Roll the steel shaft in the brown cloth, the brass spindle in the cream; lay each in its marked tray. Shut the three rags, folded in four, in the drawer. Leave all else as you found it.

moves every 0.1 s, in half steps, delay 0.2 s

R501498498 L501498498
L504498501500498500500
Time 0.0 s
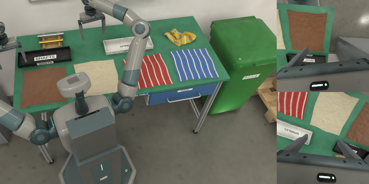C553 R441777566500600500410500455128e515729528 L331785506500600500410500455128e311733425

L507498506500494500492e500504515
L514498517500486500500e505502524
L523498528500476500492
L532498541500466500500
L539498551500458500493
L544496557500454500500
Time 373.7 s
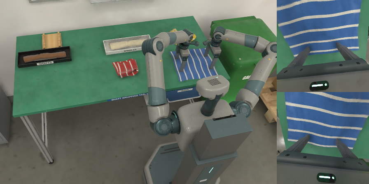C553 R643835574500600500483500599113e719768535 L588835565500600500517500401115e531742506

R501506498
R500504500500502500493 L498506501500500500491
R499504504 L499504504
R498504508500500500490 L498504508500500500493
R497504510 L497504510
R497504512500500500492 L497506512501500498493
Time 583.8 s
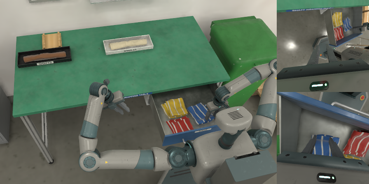C553 R638862473500600499408500462053e713768500 L497806443548587512586450512028e456800370

R439476459494512498500e417466507
R427484451494514498500e399468510
R422488448492514498500e393470510
R420492447492514500500e391478508
R422496448492514500500
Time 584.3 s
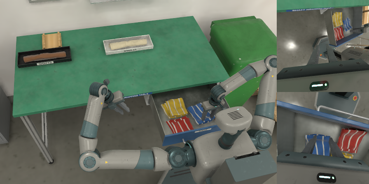C553 R626856465501600496405500470053e698759500 L496806443548587512586450513028e456800370

R422502448492512500500
R423510448492510498500
R422516448492510498500e389504501
R422520448492508498500e388504496
R425520449494508498500e395506494
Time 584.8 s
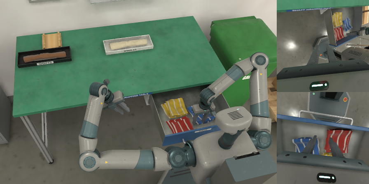C553 R612856456502600491403500477053e681757501 L497806443548587512586450512028e456800370

R429518452494506500500e406514495
R443516460494506500500e426516497
R457512471
R476506483
R490502491
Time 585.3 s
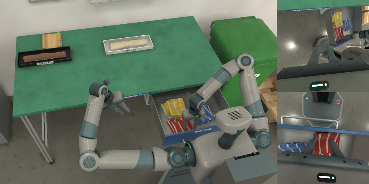C553 R597860447504599486402501482053e659759499 L496806443548587512586450512028e456800370

hold
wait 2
R502502499
R502506499
R502510499
R502512499
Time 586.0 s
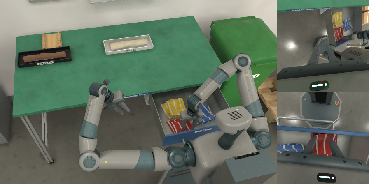C553 R596861446503599486402501482053e657759499 L497806443548587512586450512028e456800370

R501514496
R501514496
R501514496
R503514497
R503514497
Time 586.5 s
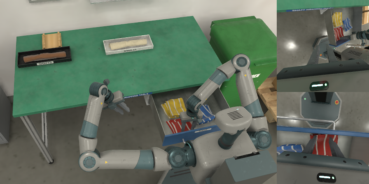C553 R596863446503599486402501482053e656761500 L497806443548587512586450512028e456800370

R503514497
R502514499
R502514499
R502514499
R501514496
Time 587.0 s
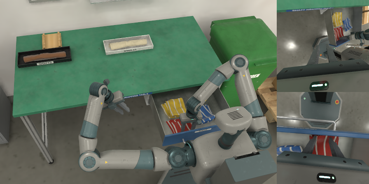C553 R596866445503599486402501482053e655762500 L497806443548587512586450512028e456800370

R501514496
R501514496
R502514499
R502514499
R502514499
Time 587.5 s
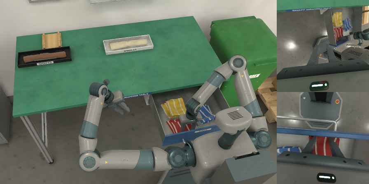C553 R596869445503599486402501482053e654764501 L497806443548587512586450512028e456800370

R503514497
R503514497
R501514496e490504499
R501512498
hold
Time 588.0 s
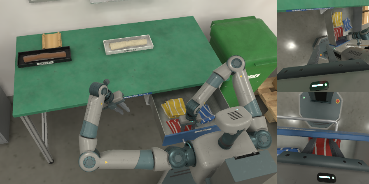C553 R596872445503599486402501482053e652766501 L497806443548587512586450512028e456800370

hold
hold
hold
R502496499
R502486501
R501470502
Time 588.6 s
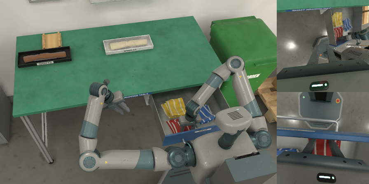C553 R596873445503599486402501482053e651766501 L497806443548587512586450512028e456800370

R503452503
R503440505
R502432507502502501503
R505430512e533462487
R509426519504500499504
